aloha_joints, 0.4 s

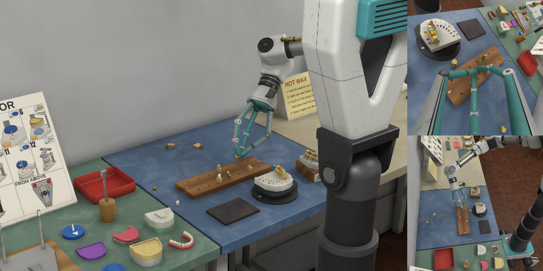R joints 57 43 -76 77 115 -71 -11, 520 -139 65, -26 65 -71, 88 46 10, 1, tips 0 0 196, 10 5 198, -10 2 198. Torso joints 515. Base. Camera -753 878 869, 74 -52 -42, -58 -82 -1
[0.988, 0.749, -1.331, 1.336, 2.002, -1.246, -0.185, 0.01, 0.000, 0.000, 0.196, 0.010, 0.005, 0.198, -0.010, 0.002, 0.198, 0.515, 0.000, 0.000, 0.000]

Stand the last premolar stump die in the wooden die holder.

[0.971, 0.646, -1.287, 1.357, 1.887, -1.214, -0.804, 0.00, 0.000, 0.001, 0.196, 0.001, 0.000, 0.195, -0.001, 0.000, 0.195, 0.515, 0.000, 0.000, 0.000]
